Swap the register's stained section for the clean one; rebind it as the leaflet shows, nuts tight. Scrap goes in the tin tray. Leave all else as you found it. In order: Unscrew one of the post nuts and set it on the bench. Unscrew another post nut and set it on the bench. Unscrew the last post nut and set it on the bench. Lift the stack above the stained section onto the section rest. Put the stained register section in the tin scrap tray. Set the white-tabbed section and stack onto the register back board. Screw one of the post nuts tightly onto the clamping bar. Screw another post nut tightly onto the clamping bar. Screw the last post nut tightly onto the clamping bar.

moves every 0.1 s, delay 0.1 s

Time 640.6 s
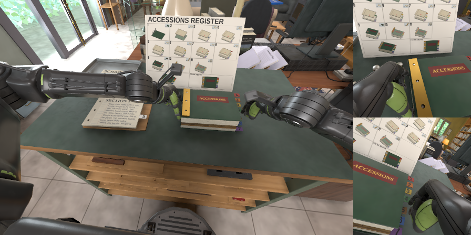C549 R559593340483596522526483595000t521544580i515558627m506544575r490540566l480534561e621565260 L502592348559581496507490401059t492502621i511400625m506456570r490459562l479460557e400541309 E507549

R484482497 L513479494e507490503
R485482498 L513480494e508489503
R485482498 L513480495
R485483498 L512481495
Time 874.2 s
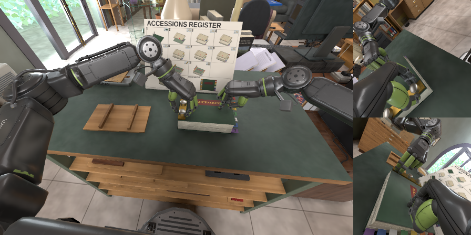C549 R539592346467593512412464531000t521544580i517550625m506544575r490540566l480534561e617557272 L500589338500600500402500521027t515474624i524433626m506432626r490458557l478459552e412553316 E507549

L501500498500456500500i499500500r500501504l501502506
L501500498500457500500i500501500r500500503l500500503
L501500499500457500500r500500502l500500503e500494500
L501499499500455500500r500500502e509500505
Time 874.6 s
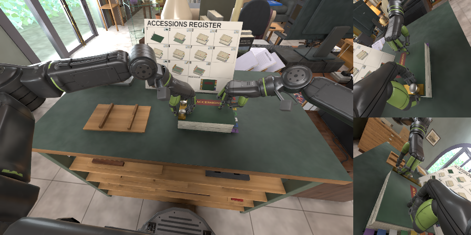C549 R539592346467593512412464531000t521544580i517550625m506544575r490540566l480534561e617557272 L501589338499600500414499449028t515475624i523432626m506432625r490460562l478460557e405547313 E507549

L501499500500452500500r500500502l501500502
L501499500500451500500r500500502
L502499500500450500500r500500502e538488514
L501499500501459500500r500500502l500501501e535486511
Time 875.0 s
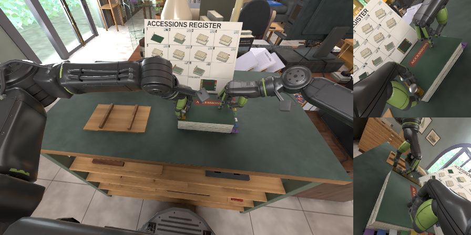C549 R539592346467593512412464531000t521544580i517550625m506544575r490540566l480534561e617557272 L501589338501600499460500408028t515475624i524432626m506432625r490460565l479460559e412546316 E507549

L500500500501478501500
hold
hold
hold
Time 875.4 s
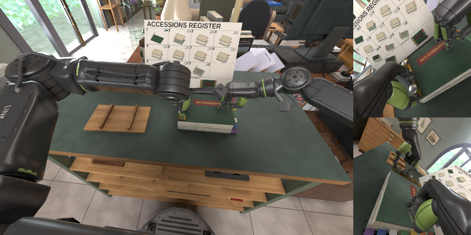C549 R539593346467593512412464531000t521544580i517551625m506544575r490540566l480534561e617557272 L502590338500600500488501401028t515475624i524432626m506432625r490460566l478461560e421543319 E507549

Lt500496500i500506500m500504500
hold
Lt500496500i500506500m500504500
Lt500496500i500506500m500505500
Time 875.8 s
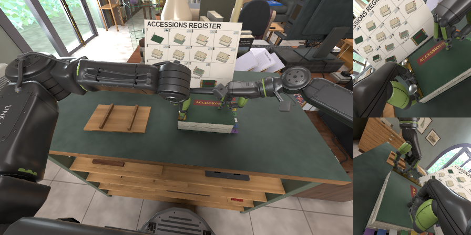C549 R539593346467593512412464531000t521544580i517550625m506544575r490540566l480534561e617557272 L502590338500600500488500401021t515472624i524436626m506435625r490460566l478461560e421543319 E507549

Lt500496499i500503499m500502499
Lt501486496i499507497m500506497r500500498l501500498
L500500499500501500500t502477491i498511495m499510495r500500497
L500499499t502475490i498513495m499511495r500500497l501499497
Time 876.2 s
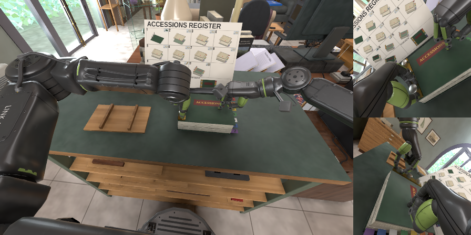C549 R539593346467593512412464531000t521544580i517550625m506544575r490540566l480534561e617557272 L502590338500600500487500401017t515469624i524439625m506436625r490460564l479461558e421543319 E507549

L499499499500503500500t503475491m499513495r500500497
L499498500500506500500i497512496r500500497l501500498
L499498500500511500500r500500497l500500498
L499498500500516500500r500500497l500500498
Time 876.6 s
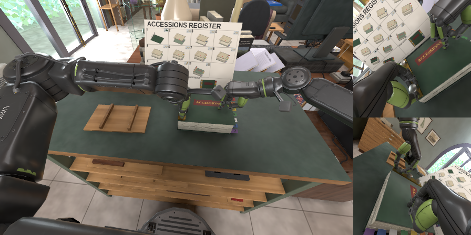C549 R539593346467593512412464531000t521544580i517551625m506544575r490540566l480534561e617557272 L502590338500600500477500403015t516468624i524440625m505437625r490460561l479460555e419543318 E507549

L499499499500523500500
L499499499500530499500t500476491r500499497l500499498e476504491
L499499499499534499500
L499498499499535500500
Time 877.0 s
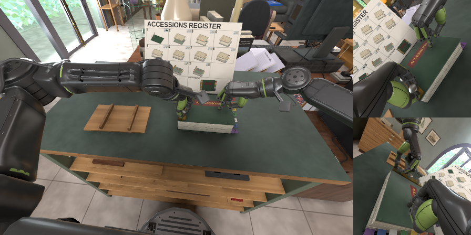C549 R539593346467593512412464531000t521544580i517550625m506544575r490540566l480534561e617557272 L501590337500600500440500420015t517468624i523439625m505437625r490459558l479459553e410545315 E507549

L499498499500535500500r500499499l500499498
L499498500500535499500
L499498500500535499500
L499498500501535500500t500476491r499499499
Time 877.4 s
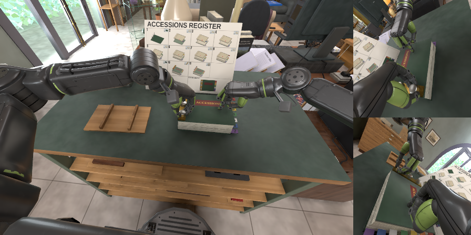C549 R539593346467593512412464531000t521544580i517550625m506544575r490540566l480534561e617557272 L501590338500600499408500461015t517468624i523439625m505437625r490459557l478458551e405549313 E507549

L499498500501535500500
L499498500500533500500
L499497500500520500500
L499497500500508500500t498476491r500499499
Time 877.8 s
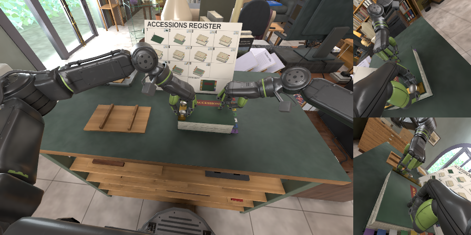C549 R539593346467593512412464531000t521544580i517550625m506544575r490540566l480534561e617557272 L501590338500600500400500502015t517468624i523439625m505438625r490458556l478458551e408553314 E507549

hold
hold
L500498499500499500500t498482494i499510497m501509497
L500498499500498500500t499494498i500503499m500503499
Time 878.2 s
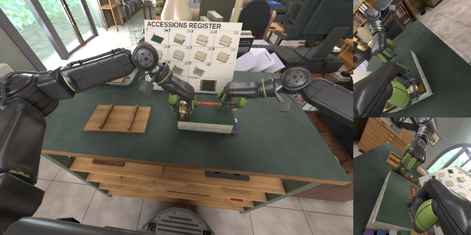C549 R539593346467593512412464531000t521544580i517550625m506544575r490540566l480534561e617557272 L501590338500600500400500503015t517468624i524439625m505438625r490457556l478458551e408553314 E507549

L500498499500492500500t500501500i500499500m500499500
L500498499500484500500t500503500i499497500m499497500e493491497
L500498499500473501500t500504500i499495500m500495500
L499499499500463501500
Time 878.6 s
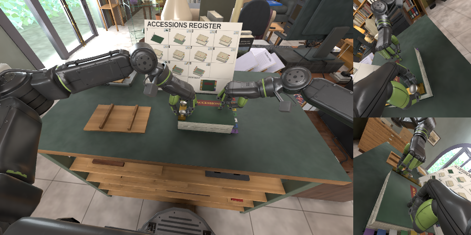C549 R539593346467593512412464531000t521544580i517550625m506544575r490540566l480534561e617557272 L501590338500600500401500486021t517472624i524436626m505435625r490457556l478458551e406551313 E507549

L500500499500458500500m500499500e501496500
L501500500500456500500t499501500i500498500m501500500r500501502l500501501
L501500500500455500500r500503503l501503503
L501499500501454500500r500502506l501502505
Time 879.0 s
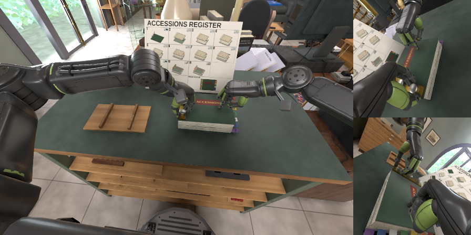C549 R539592346467593512412464531000t521544580i517550625m506544575r490540566l480534561e617557272 L501589338500600500434500425027t516474624i523432625m506433625r490459557l478460552e408546314 E507549

L500499500501467500500t499501500r500501504
Ll500500502
Lr500500502l500500502
Lt499500500r500500502
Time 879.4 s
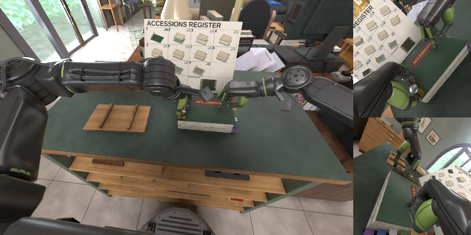C549 R539592346467593512412464531000t521544580i517551625m506544575r490540566l480534561e617557272 L501589338500600501459501409027t516475624i523432625m506433625r490460562l478461556e413544316 E507549

L500500499500500500500t499498500i500503500m501502500r500500504l501500504
Lt499495500i500505500m501505500
L500500498499500500500i500505500m500505500
L500500499t500496500i500505500m500505500
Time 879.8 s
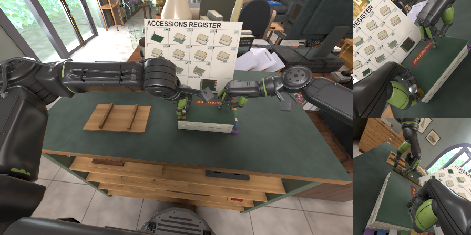C549 R539592346467593512412464531000t521544580i517550625m506544575r490540566l480534561e617557272 L501589338500600500459500409021t515471624i523436626m507435626r490460566l479461560e414545316 E507549

L500500499t500499500i500501500m500502500
Lt501489497i499506498m500506497r500500499l500500498
Lt503478492i499510496m499510495r500500497
Lt503473489i498513495m499514493l501500497
Lt502479492i498510496m499511495r500500497
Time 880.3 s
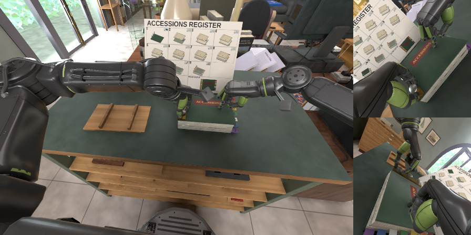C549 R539592346467593512412464531000t521544580i517550625m506544575r490540566l480534561e617557272 L501589337500600500459500409016t516468624i524438625m506437625r490460563l479461558e414545316 E507549

L500499499500503500500t501484494i499509497m500509496r500500497l501499497
L500498499500506500500
L499498499500509500500t501483494i499509497r500500497l500500498
L499498499500513500500t501480493i498510497m500511496l500500498
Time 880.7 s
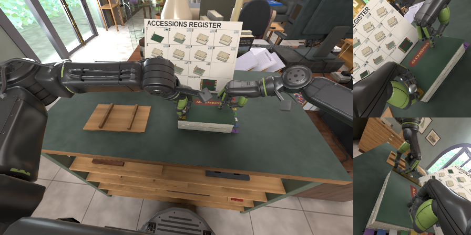C549 R539592346467593512412464531000t521544580i517550625m506544575r490540566l480534561e617557272 L501589337500600500452500412017t516469623i524438625m506437625r490460560l479460555e412545316 E507549

L499498499500521500500t501477492i497512496m499512495r500499497l500500498
L499498499500529500500t500476491l500499498
L499499499500533499500t500478492r500499498l500499498
L499498500500533499500t499476491i498514495m500513494r500499498
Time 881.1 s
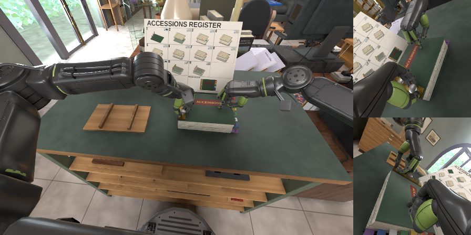C549 R539592346467593512412464531000t521544580i517550625m506544575r490540566l480534561e617557272 L501589337499600500426499433016t517468623i523438625m505437625r490459558l479460552e408547314 E507549

L499498500500533500500t498481493i499511496m501511495l500499499
L500498500500534500500t497485495i499509497m501509496r499499499
L500498499500534499500t496484495i498510497r499498499
L500498499501534499500t496481493i498511496m501510495e508507504
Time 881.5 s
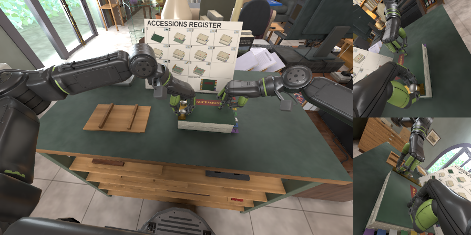C549 R539592346467593512412464531000t521544580i517550625m506544575r490540566l480534561e617557272 L501589338500600499403500476015t518468624i524438625m505438625r490458556l478459551e405550313 E507549

L500498499501524500500t496478491i498512496m501511495r500499500
L500497499500511500500t496476490i498513495m501512494
hold
Lm500512495
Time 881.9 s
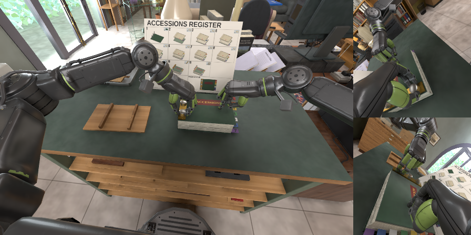C549 R539592346467593512412464531000t521544580i517550625m506544575r490540566l480534561e617557272 L501589338500600500400500504015t518468624i524439625m506438625r490457556l478458551e408553314 E507549

Lt496478491i498511496m500511495
Lt498490497i499505499m500505498
Lt500501500i500499500m500499500
Lt500503500i500497500m500497500
Lt500504500i500496500m500496500
Lt499506500i500492500m501493500r500501502l500501502
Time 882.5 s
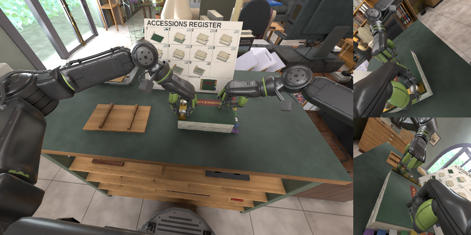C549 R539592346467593512412464531000t521544580i517550625m506544575r490540566l480534561e617557272 L501589337501600500400501504021t518471624i524437625m505435625r490457556l478458551e408552314 E507549

Lt498506500r500502506l500501503
Lt498504500i499496500m501497500r500501504l501503504
Lr500503504l501501505
L499500500t499500500r500502504
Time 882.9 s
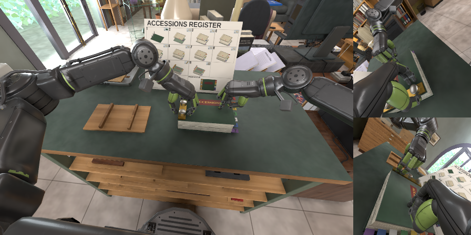C549 R539592346467593512412464531000t521544580i517550625m506544575r490540566l480534561e617557272 L501589338500600500400500504033t516477624i524429625m506429625r490458561l478461555e408552314 E507549

Ll500500503
L499495499
L499489499r500500502l500500502
L500485504500491500500
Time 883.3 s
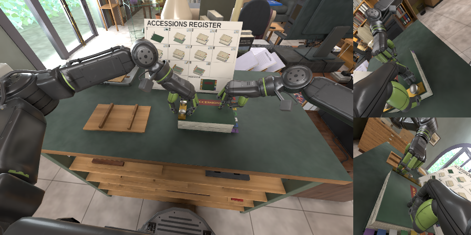C549 R539592346467593512412464531000t521544580i517550625m506544575r490540566l480534561e617557272 L501587338500600500400500504033t516477624i524429625m506429625r490461564l478461559e408552314 E507549

L502486510500478500500r500499501
L502491514500469500500
L502496517500464500500
L502499519500461500500e505482501
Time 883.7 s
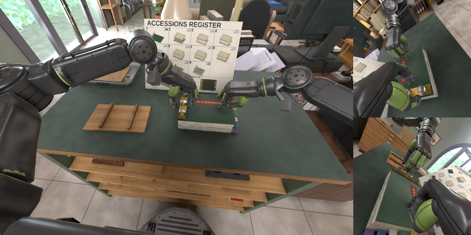C549 R539592346467593512412464531000t521544580i517550625m506544575r490540566l480534561e617557272 L501583343500600500405500470033t516477624i523429625m506429625r490460566l478461560e407546314 E507549

L503499518500461500500e509483503
L503503514501468500500
L502509510501478500500
L500512505500488500500
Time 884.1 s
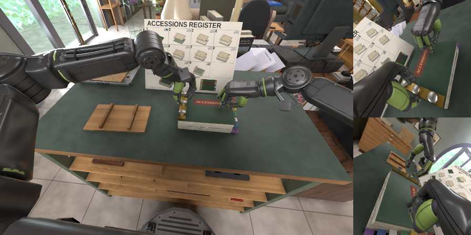C549 R539592346467593512412464531000t521544580i517550625m506544575r490540566l480534561e617557272 L502584349500600500429500430033t516477624i523429625m506429625r490460566l478461560e410542315 E507549

L499513501
L500509499
L500503499
hold
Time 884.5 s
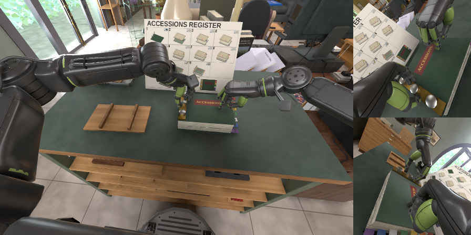C549 R539592346467593512412464531000t521544580i517550625m506544575r490540566l480534561e617557272 L502589351500600500437500422033t516477624i523429625m506429625r490460566l478461560e412544316 E507549

hold
L500500499t499496500i500504500m500505500
hold
Lt500496500i500504500m500505500
L500499499t500497500i500504500m500505500
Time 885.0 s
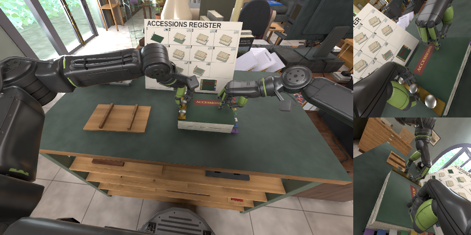C549 R539592346467593512412464531000t521544580i517550625m506544575r490540566l480534561e617557272 L503589351500600500437500423025t515473624i523433625m506434625r490460566l478461560e412544316 E507549

Lt500497500i500504500m500505500
Lt500497500i500504500m500499500
Lt500496500i500504500
Lt500496499i500502499m500504498
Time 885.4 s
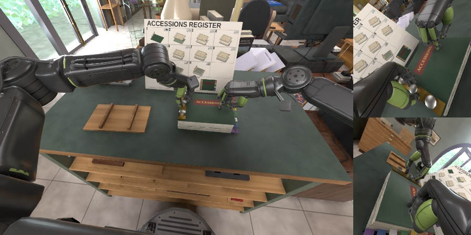C549 R539592346467593512412464531000t521544580i517550625m506544575r490540566l480534561e617557272 L503589350500600500437500423021t515471624i524437626m506434626r490460566l478461560e412544316 E507549

Lt501486496i499506498m499511497r500500498l501500498
L499499500500501500500t502482494i498508497m499513496r500500497
L499499500500504500500r500500497l501500497
L499499500500506500500t502482494i499509497m500512495r500500497
L499498499500510500500t502481493r500500497l501500498
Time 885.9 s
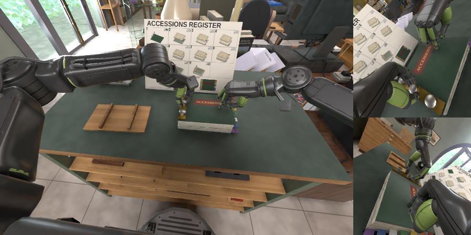C549 R539592346467593512412464531000t521544580i517550625m506544575r490540566l480534561e617557272 L503589350500600500434500425017t515469624i523438625m506437625r490460563l479461557e411545315 E507549

L499498499500515500500t501483494r500500497l500500498
L499498499500523499500r500500497l500500498
L500498499500530499500t499483495l500500498
L500498499500533500500t498481493i498510497m500512495r500499497l500499498
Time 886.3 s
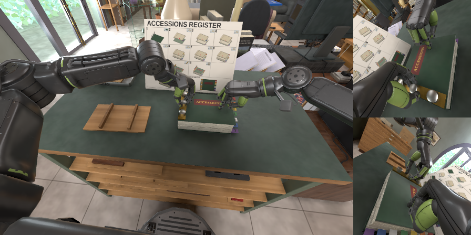C549 R539592346467593512412464531000t521544580i517550625m506544575r490540566l480534561e617557272 L502589350500600500419500441016t517468624i524438625m506437625r490460560l479460555e409547315 E507549

L500498499500533500500t498478492i498512497m500513495l500499498
L499498498500533499500t498475490i497513496m500514494l500499498e510507505
L499497498500532499500r500499499
L499497499500520500500t497475490l500499499
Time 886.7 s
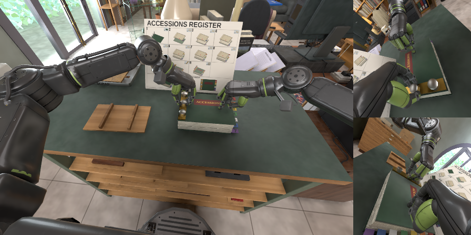C549 R539592346467593512412464531000t521544580i517550625m506544575r490540566l480534561e617557272 L502589350500600500400500492015t519468624i524439625m506438625r490459557l478459552e413551316 E507549

Lt496476490r499498499l500499499
hold
L499497500501501500500t494476490
hold
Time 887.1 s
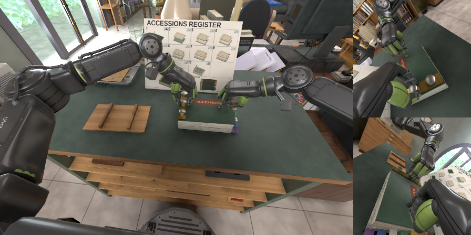C549 R539592346467593512412464531000t521544580i517551625m506544575r490540566l480534561e617557272 L502589350500600500400500503014t520468624i523439625m506438625r490457556l478458551e414552317 E507549

hold
Lt494482493i499509497m500510496
Lt498494498i500503499m500504499
Lt500501500i500499500m500499500
Lt500503500i500497500m500497500
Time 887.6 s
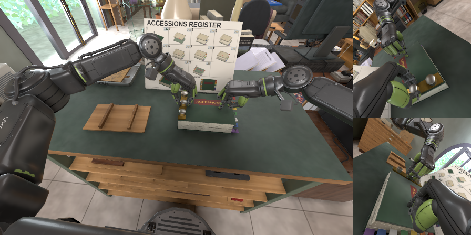C549 R539592346467593512412464531000t521544580i517551625m506544575r490540566l480534561e617557272 L502589351500600500400500504017t521469624i523437625m506437626r490457556l478458551e414552317 E507549

Lt499505500i499496500m500496499
Lt497512500i500489500m500489499r500500503l501502502
Lt496510500r500501504l500501503
Lm500494500r500502507l501502506
